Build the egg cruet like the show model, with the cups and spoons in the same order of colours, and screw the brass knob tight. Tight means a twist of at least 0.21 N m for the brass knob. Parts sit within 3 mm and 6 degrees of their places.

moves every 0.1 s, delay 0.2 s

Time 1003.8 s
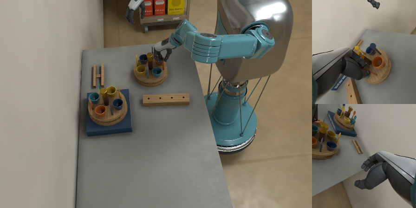C554 R474747567500600500419500441044t515517625i521576626m505576625e529717642 L506760507502600498599498490002t516463624i522447626m504446625e541679440

Lt500501500i500499500m500499500
hold
Lt500502500i500498500m500498500
Lt500502500i500498500m500497500
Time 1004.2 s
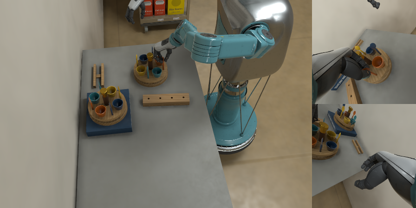C554 R474747567500600500419500441044t515517625i521576626m505576625e529717642 L506760507502600498599498490004t516464625i522445626m504445625e541679440

Lt500504500i500495500m500495500
Li500494500m500495500
Lt500501500
hold
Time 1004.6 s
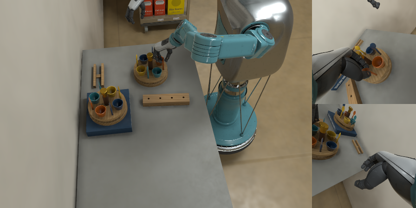C554 R474747567500600500419500441044t515517625i521576626m505576625e529717642 L506760507502600498599498490012t516468625i522441626m504440625e541679440

hold
L500493500t499500500
L500484500
L502477493500501500500
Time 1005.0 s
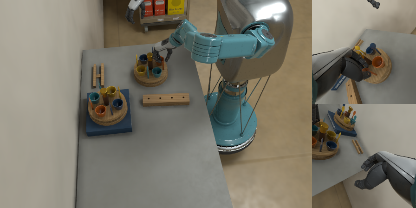C554 R474747567500600500419500441044t515517625i521576626m505576625e529717642 L506759507502600498599498490014t516468625i522438626m504439625e542678440

L504474483500504500500
L507476469501507500500
L509481457501508500500e544501455
L511487451501509501500e552507452
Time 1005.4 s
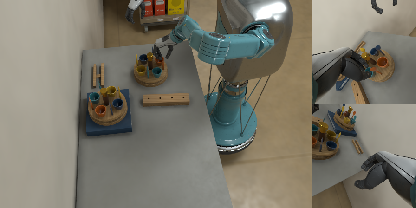C554 R474747567500600500419500441044t515517625i521576626m505576625e529717642 L507749500502600498599498484015t515468625i522438626m504439625e551675431

L511489450501509501500e554521453
L511492450500509500500e553535456
L511495449500509500500e554538464
L510498454500509500500e548536474
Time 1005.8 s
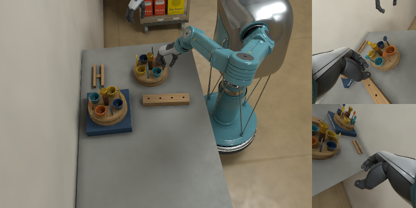C554 R474747567500600500419500441044t515517625i521576626m505576625e529717642 L512744480500600499596500472015t515468625i522438626m504439625e573683411

L508501461500508500500e538534483
L506506471500506500500
L504510481500504500500
L502508491
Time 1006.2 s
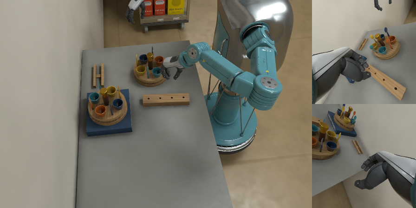C554 R474747567500600500419500441044t515517625i521576626m505576625e529717642 L515745463500600501592500461015t515468625i522438626m504439625e590697402

hold
hold
hold
hold
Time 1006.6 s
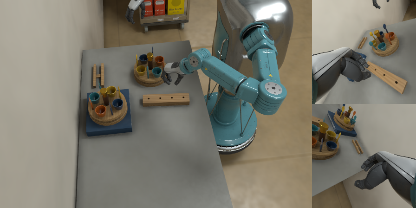C554 R474747567500600500419500441044t515517625i521576626m505576625e529717642 L516747461500600500592500460015t515468625i522438626m504439625e592699402

hold
hold
hold
hold
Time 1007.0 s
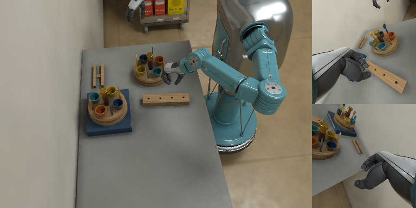C554 R474747567500600500419500441044t515517625i521576626m505576625e529717642 L516747461500600500592500460015t515468625i522438626m504439625e592699402

hold
hold
hold
hold
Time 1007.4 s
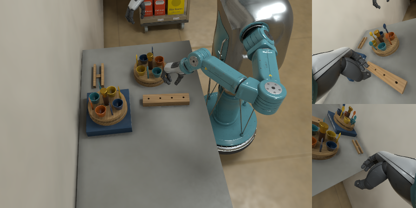C554 R474747567500600500419500441044t515517625i521576626m505576625e529717642 L516747461500600500592500460015t515468625i522438626m504439625e592699402

done
